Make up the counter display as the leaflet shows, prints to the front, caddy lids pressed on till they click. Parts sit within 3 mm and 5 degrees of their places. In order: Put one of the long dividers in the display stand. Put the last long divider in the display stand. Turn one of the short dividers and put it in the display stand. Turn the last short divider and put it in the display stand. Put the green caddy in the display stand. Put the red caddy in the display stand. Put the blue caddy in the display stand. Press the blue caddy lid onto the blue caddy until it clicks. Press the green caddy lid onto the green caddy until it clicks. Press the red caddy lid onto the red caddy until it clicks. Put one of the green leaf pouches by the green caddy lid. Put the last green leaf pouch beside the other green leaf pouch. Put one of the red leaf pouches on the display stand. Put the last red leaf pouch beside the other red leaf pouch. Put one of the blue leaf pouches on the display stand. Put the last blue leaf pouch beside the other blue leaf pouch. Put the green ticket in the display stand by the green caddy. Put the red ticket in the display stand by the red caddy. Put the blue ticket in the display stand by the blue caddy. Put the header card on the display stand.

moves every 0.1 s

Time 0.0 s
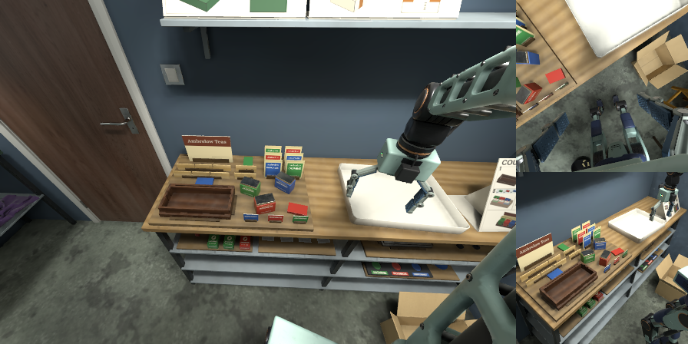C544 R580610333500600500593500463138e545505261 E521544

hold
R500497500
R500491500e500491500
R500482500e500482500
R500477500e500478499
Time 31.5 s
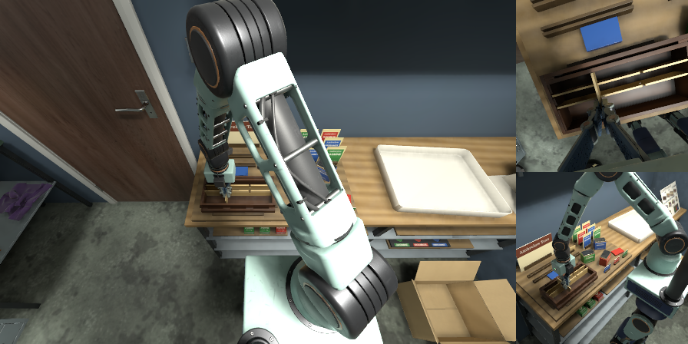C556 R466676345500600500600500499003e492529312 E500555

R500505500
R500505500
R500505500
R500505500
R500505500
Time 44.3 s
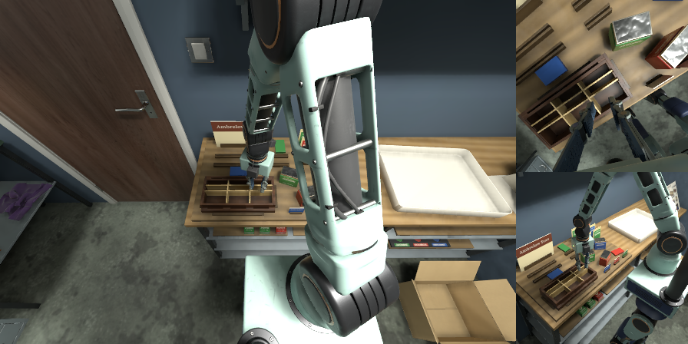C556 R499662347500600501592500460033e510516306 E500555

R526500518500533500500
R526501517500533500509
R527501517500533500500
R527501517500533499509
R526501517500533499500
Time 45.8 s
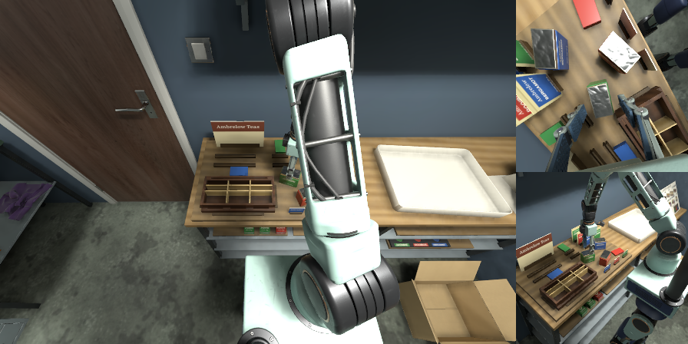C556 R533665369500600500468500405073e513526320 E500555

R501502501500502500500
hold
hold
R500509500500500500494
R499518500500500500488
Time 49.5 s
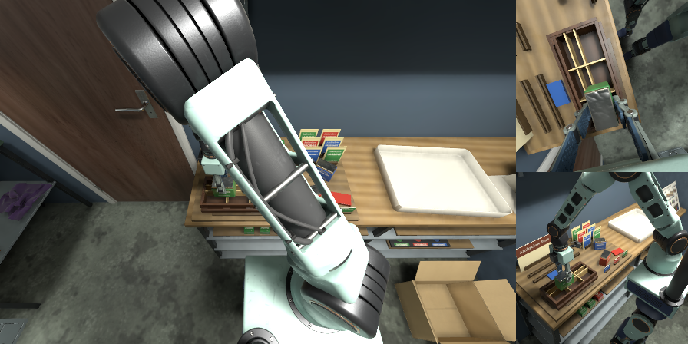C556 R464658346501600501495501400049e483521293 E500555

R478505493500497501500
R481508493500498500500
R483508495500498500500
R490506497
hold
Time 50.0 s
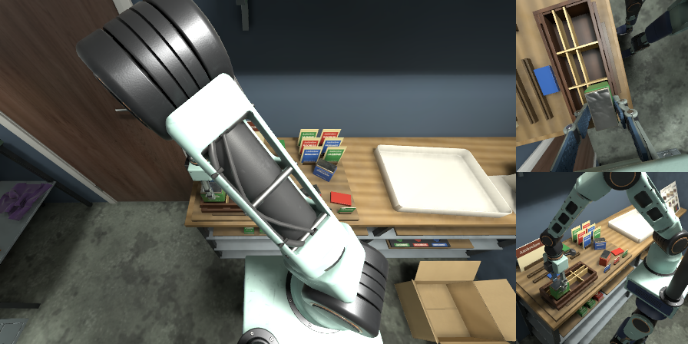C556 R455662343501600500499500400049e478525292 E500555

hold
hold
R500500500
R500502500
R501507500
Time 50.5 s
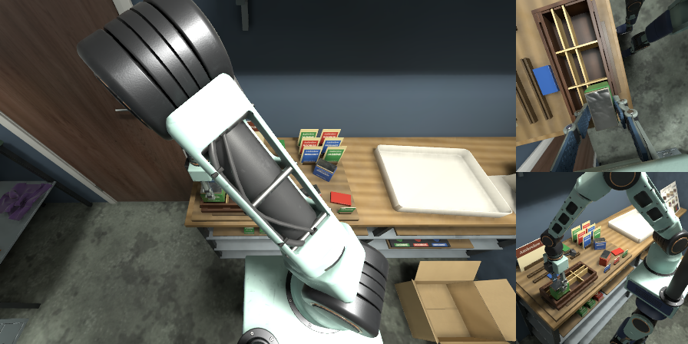C556 R455662343500600500499500400049e478525292 E500555

R501513500
R500517500
R500518501
R500515500
R500511500500500501500
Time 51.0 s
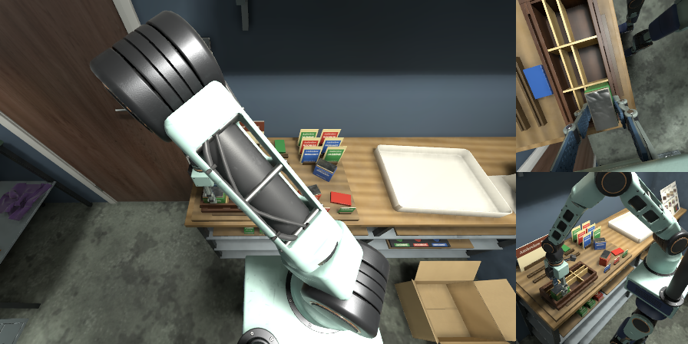C556 R455671343500600500499500400049e475530296 E500555

R500507500
R501505500
hold
hold
hold
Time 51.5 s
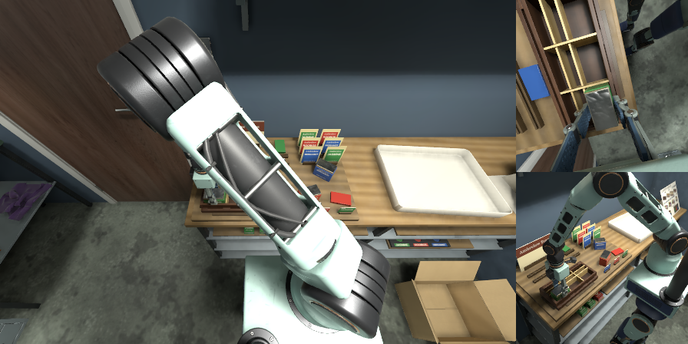C556 R455673343500600500499500400049e475531298 E500555

R500500500500500500513
hold
hold
hold
hold
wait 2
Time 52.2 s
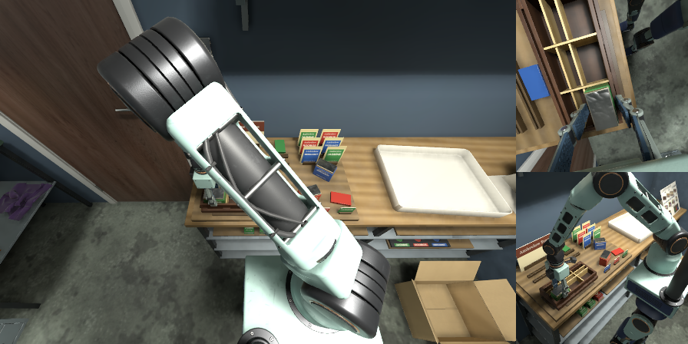C556 R455673343500600500499500400062e475531298 E500555

R500488500
R502477500
R512475500500499500500
R523480501500498500500
R529488502500497500500
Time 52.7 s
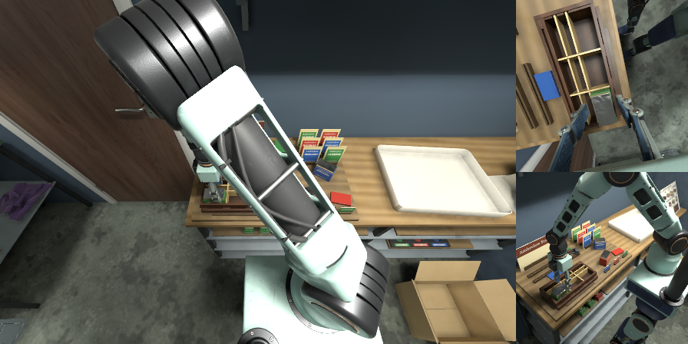C556 R462663343499600501501501400062e480524294 E500555

R532494502500497500503
R535497501499497499503
R541498501499497499500
R546500502500496500500
R552501502500495500500
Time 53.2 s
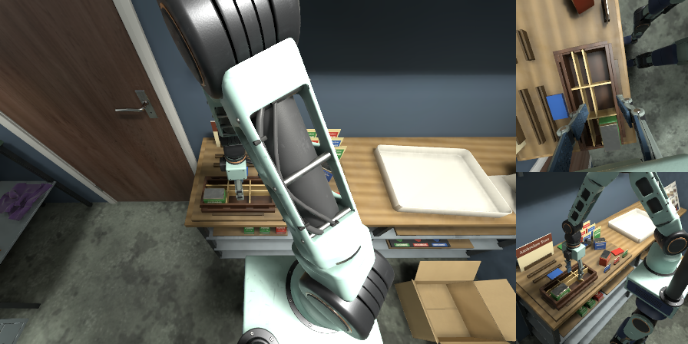C556 R484662344499600500509501400065e492518298 E500555

R556501502500495499500
R555500502500495499503
R555501501500495500500
R556501502500496500500
R557501502500496499500
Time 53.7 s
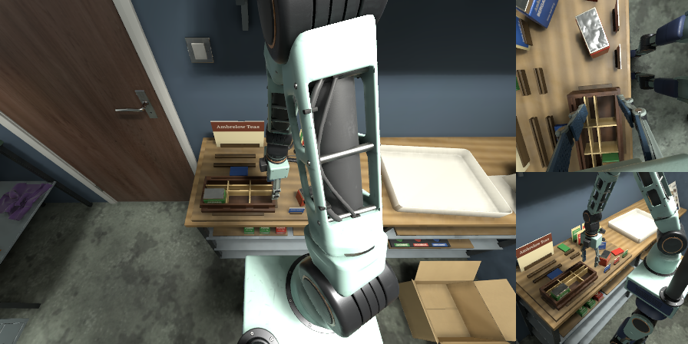C556 R515662345499600501518501402068e510515304 E500555

R555501502500495499500
R549501501500496499500
R542501502500497499503
R535502502500497499500
R529502501500497500500
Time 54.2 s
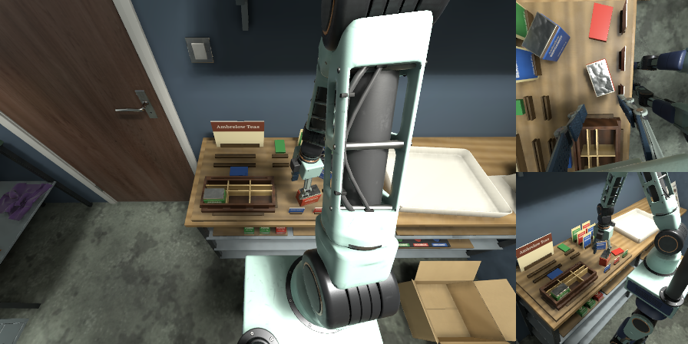C556 R539663345499600501525501403071e525515308 E500555

R525503501500498500500
R523504501500498499500
R521506501500498499500
R518507501
R511505501500499500500
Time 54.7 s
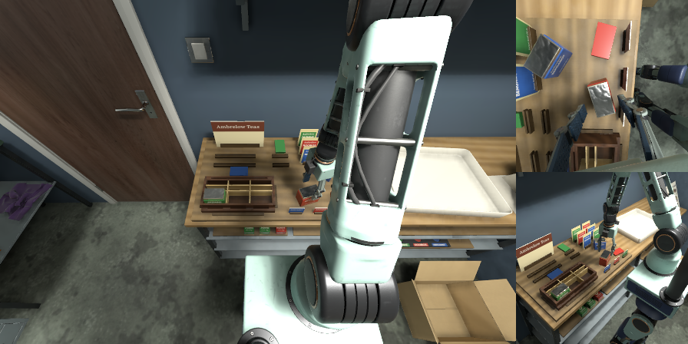C556 R550666346500600501528501404071e534517312 E500555

hold
hold
hold
R500509499500500500495
R500518499500500500489
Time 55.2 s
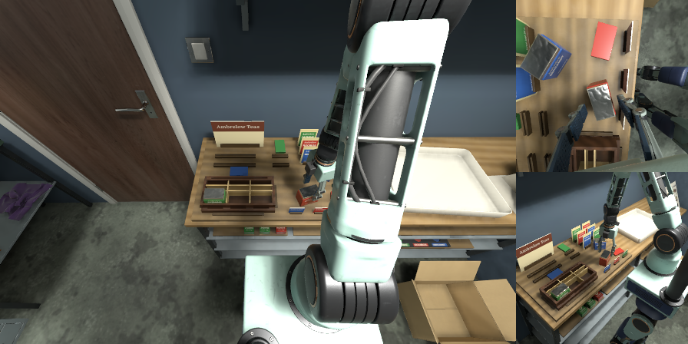C556 R550669346500600500528501404065e535518313 E500555

R500522500
R500520500500500499500
R500512500
R500504500
hold
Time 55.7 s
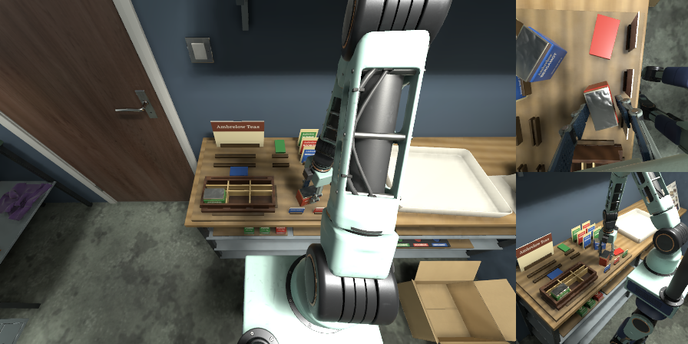C556 R550676346501600500528500404060e537523319 E500555

R500500500500500500480
hold
hold
hold
hold
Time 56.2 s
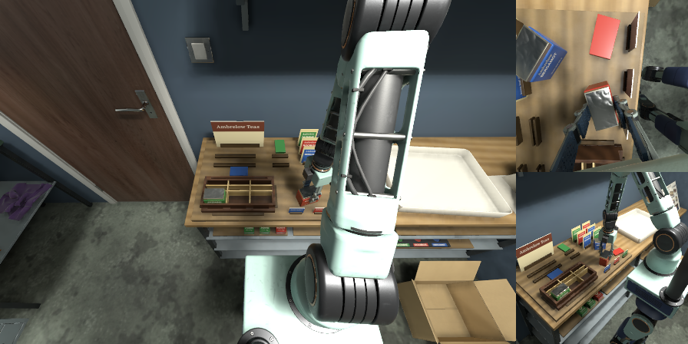C556 R550676346501600500529500404049e537523319 E500555

hold
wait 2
R499489500
R496477500
R487469499500502500500
R476469498500503500500
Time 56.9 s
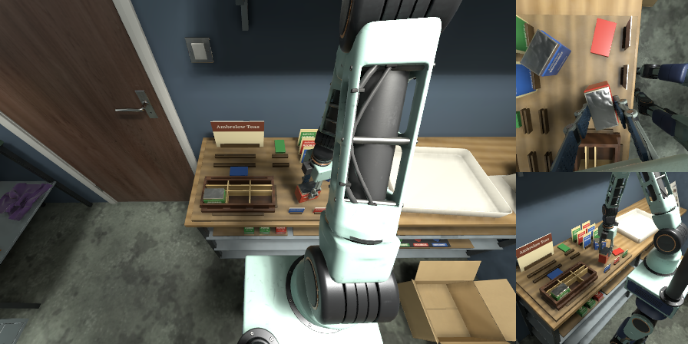C556 R546665346500600501527501404049e532517313 E500555

R463477498500504499500
R453488498499505500500
R446494498499506500500
R445497498500507500500
R446498497500507500500
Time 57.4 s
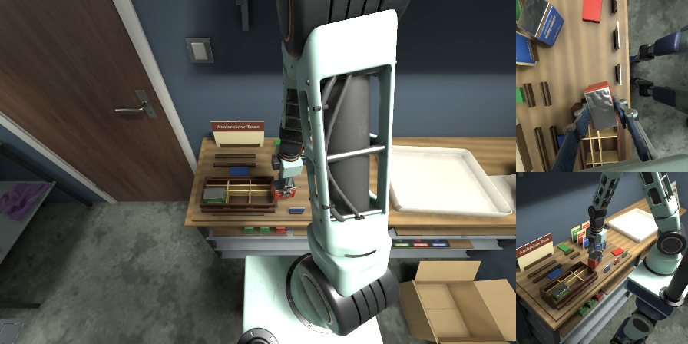C556 R519660344501600500516500401049e514513304 E500555

R445498497500506501500
R444498498500506501500
R446498498500506501500e476503490
R451499497500506501500
R457499498501505501500
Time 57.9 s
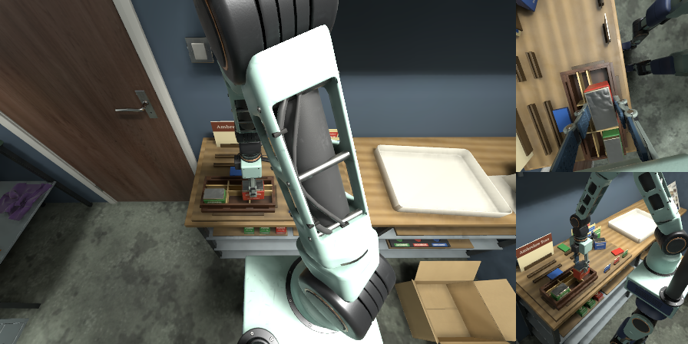C556 R491659343501600500504500400049e498515298 E500555

R465500498501504501500
R473502499500503501500
R479505500500502501500
R484507499500502500500
R491505499
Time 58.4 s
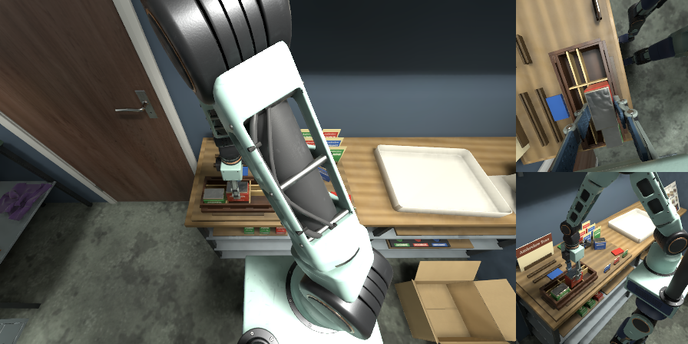C556 R478662343501600500499500400049e490518296 E500555

hold
hold
hold
R500501501
R500504501499500500500
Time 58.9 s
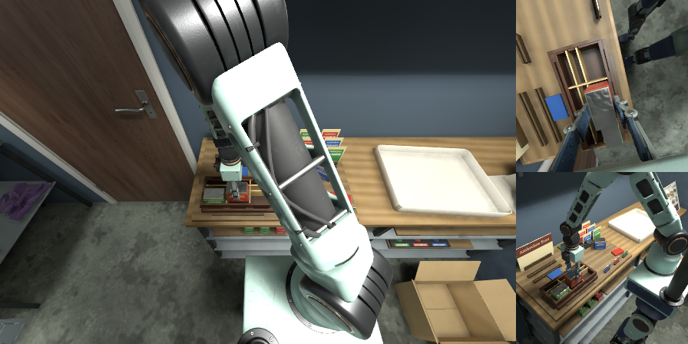C556 R478662343500600500499500400049e490519296 E500555

R500509501
R499513500
R500517500
R500518500
R500515500
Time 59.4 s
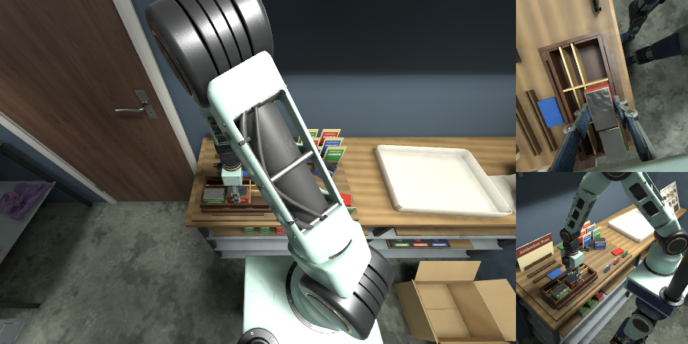C556 R478671343500600500499500400049e487524302 E500555

R500510500
R500507500
R500504500
R500502499
hold
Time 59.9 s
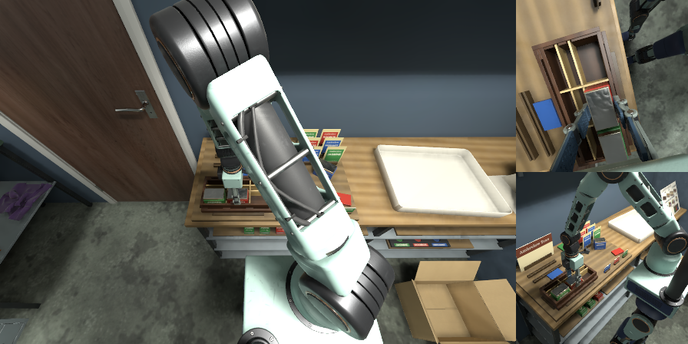C556 R478674343500600500499500400049e486526304 E500555

hold
hold
R500500500500500500513
hold
hold
hold
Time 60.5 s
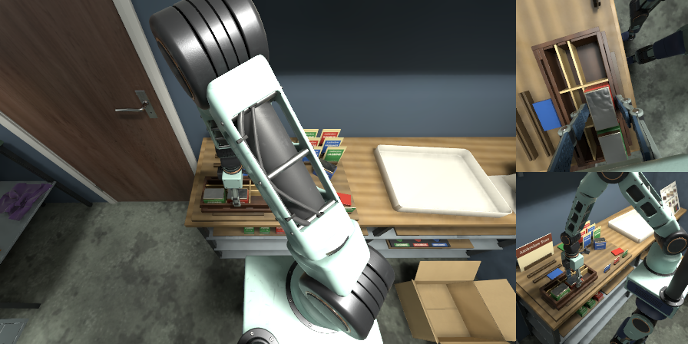C556 R478674343500600500499500400062e486526304 E500555

hold
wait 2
R500489500
R502479501
R509475503500502500500
R517478507500504500500
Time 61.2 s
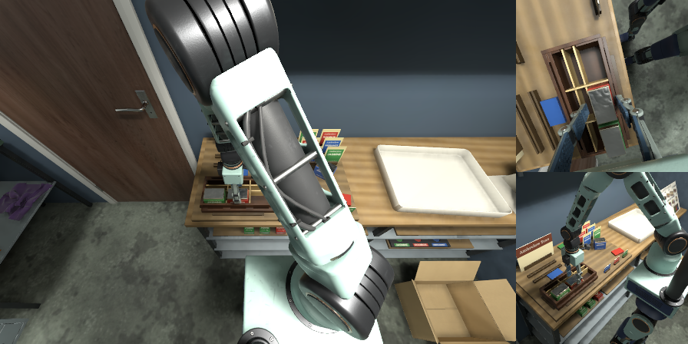C556 R480666343500600500498500400062e489521300 E500555

R523486509500504500500
R528493510500505500503
R533497512500506500503
R538498515500507499500
R544500517500508499500
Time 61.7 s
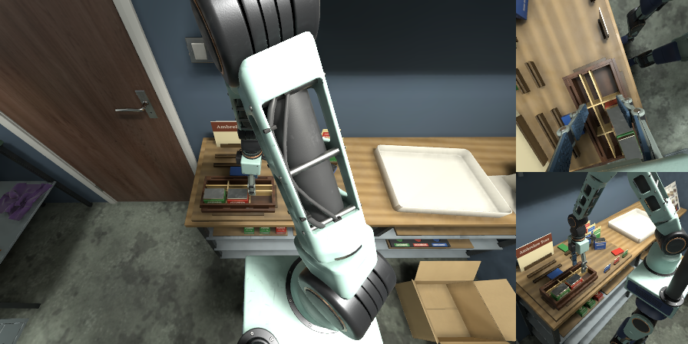C556 R496662349500600500488500401065e498518302 E500555

R548501518500509500500
R549501518500509500500
R549501518500509500500
R549501518500509500503
R550501519500509500500
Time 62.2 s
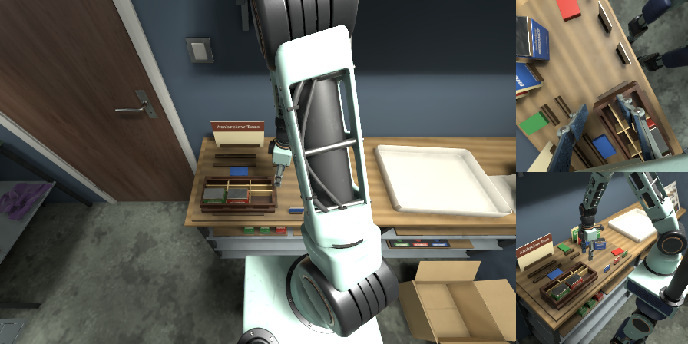C556 R523662359500600500471500404066e510520312 E500555

R550501519501509499500
R549501518501509499500
R549501518500509500500
R550500519500509500500
R545501517500509499500
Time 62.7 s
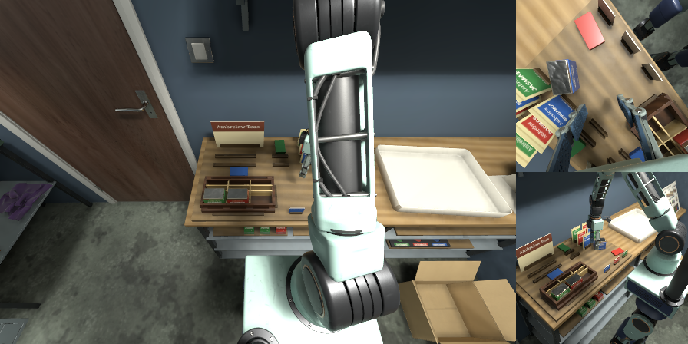C556 R550663369500600500455500411068e522525321 E500555

R538501514501508499503
R531501512501506500500
R527502510501505500500
R524503509500504500500
R521503508500503499500
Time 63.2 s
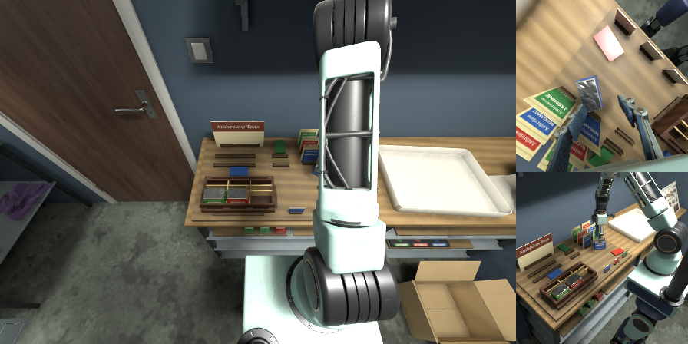C556 R567664376499600500445500416071e531531327 E500555

R518505507501503499500
R515508505501503500500
R508506503
hold
hold
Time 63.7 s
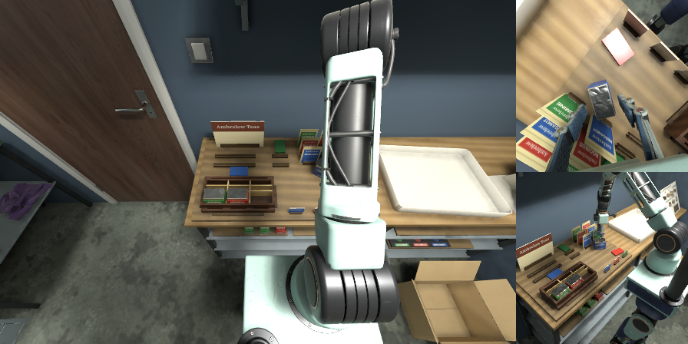C556 R574666378500600500442500419071e534535330 E500555

R500499500
hold
hold
R500509500500500500495
R500518500500500500489
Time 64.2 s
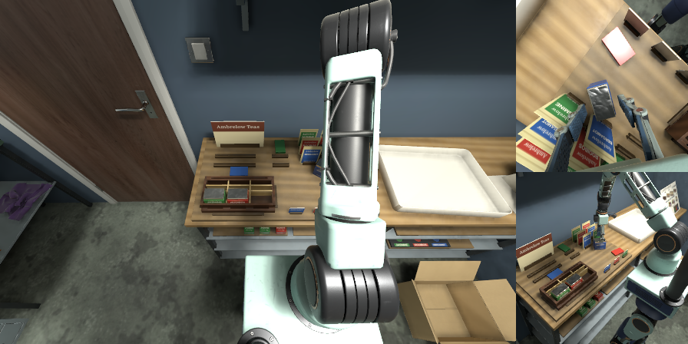C556 R574669378500600501442500419069e535535330 E500555

R501522500
R501520500
R500512500
hold
hold
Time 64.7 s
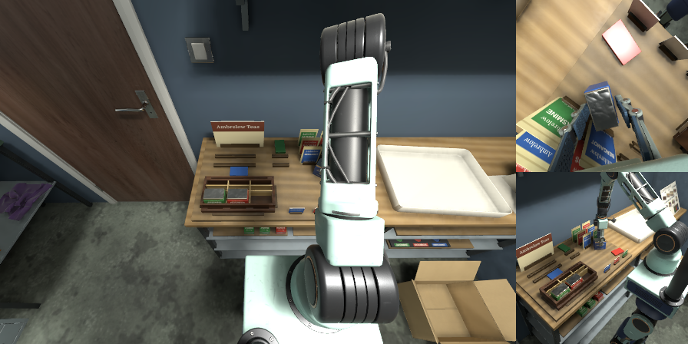C556 R574676378500600500442500419060e536540334 E500555

R500499500500499500480
hold
hold
hold
hold
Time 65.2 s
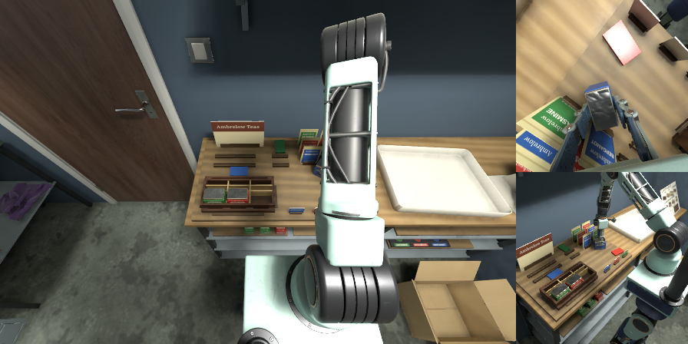C556 R574675378500600500443500418049e536540333 E500555

hold
R496491498500499500500
R491482496500498500500
R483480491500496500500
R476485488500494500500
